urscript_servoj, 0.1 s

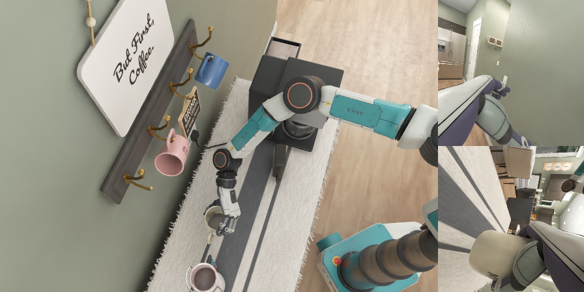R joints 76 60 -122 68 13 45 -11, 552 -347 146, 77 22 -60, -28 96 0, 70, tips 16 -1 123, 21 88 123, 3 80 124, -13 78 119, -28 77 107. L joints 64 23 -40 130 21 -96 103, 513 -1 591, 52 -67 -53, -85 -47 -23, 93, tips 15 10 122, 21 -103 119, 4 -105 123, -13 -106 119, -28 -101 98. Torso joints 542. Camera 598 -84 1292, -13 -41 -90, -91 42 -5
servoj([1.3255, 1.0446, -2.1288, 1.1842, 0.2221, 0.7849, -0.1886]) # right
rq_move(62) # right
set_thumb([0.016, -0.001, 0.123]) # right
set_index([0.021, 0.088, 0.123]) # right
set_middle([0.003, 0.080, 0.124]) # right
set_ring([-0.013, 0.078, 0.119]) # right
set_little([-0.028, 0.077, 0.107]) # right
servoj([1.1129, 0.3977, -0.6904, 2.2774, 0.3677, -1.6842, 1.7976]) # left
rq_move(0) # left
set_thumb([0.015, 0.010, 0.122]) # left
set_index([0.021, -0.103, 0.119]) # left
set_middle([0.004, -0.105, 0.123]) # left
set_ring([-0.013, -0.106, 0.119]) # left
set_little([-0.028, -0.101, 0.098]) # left
set_torso([0.542])

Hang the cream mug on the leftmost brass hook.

servoj([1.3335, 1.0582, -2.1252, 1.2011, 0.2217, 0.7827, -0.1857]) # right
rq_move(103) # right
set_thumb([0.014, 0.039, 0.118]) # right
set_index([0.020, 0.062, 0.122]) # right
set_middle([0.004, 0.055, 0.116]) # right
set_ring([-0.012, 0.074, 0.118]) # right
servoj([1.1127, 0.3984, -0.6899, 2.2799, 0.3678, -1.6862, 1.7982]) # left
